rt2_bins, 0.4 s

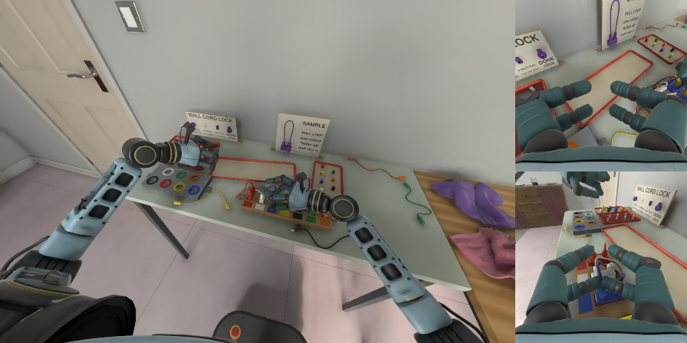R 476 63 82, 27 93 -25, 96 -27 0, 17, tips 19 -17 131, 19 17 131, -19 7 109, -19 -6 109. L 547 258 143, 72 -52 -47, -59 -81 0, 21, tips 19 18 109, 19 -19 109, -19 -19 109, -19 19 109. Base. Camera 130 19 513, 69 16 -71, 22 -97 0

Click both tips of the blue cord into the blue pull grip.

0 127 126 121 128 128 128 217 128 128 128 128 128 128 128 128 128 128 128 128 128 128 128 128 128 128 209 128 128 128 128 128 128 128 128 128 128 128 128 128 128 128
